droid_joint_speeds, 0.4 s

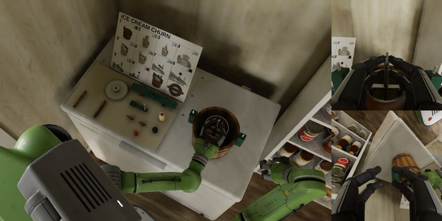R joints 18 -2 72 52 153 141 -24, 573 -244 276, 27 36 -89, -80 60 0, 22, tips 18 -19 147, 18 19 147, -18 19 147, -18 -19 147. L joints -42 -21 66 32 61 68 -2, 602 5 217, 97 24 2, 24 -97 0, 1, tips 19 8 145, 18 -8 146, -18 -10 146, -18 10 146. Torso joints 832. Base. Camera 97 -167 1370, 32 29 -90, 66 -75 0

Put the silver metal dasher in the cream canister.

[0.00, 0.00, 0.00, 0.00, 0.00, 0.00, 0.00, 0.83, 0.000, 0.000, 0.000, 0.000, 0.000, 0.000, 0.000, 0.000, 0.000, 0.000, 0.000, 0.000, 0.00, 0.01, -0.02, -0.01, -0.01, 0.01, 0.01, 1.00, -0.001, 0.075, 0.045, 0.000, -0.102, 0.081, 0.000, -0.105, 0.082, 0.000, 0.106, 0.082, 0.000, 0.000, 0.000, 0.000]
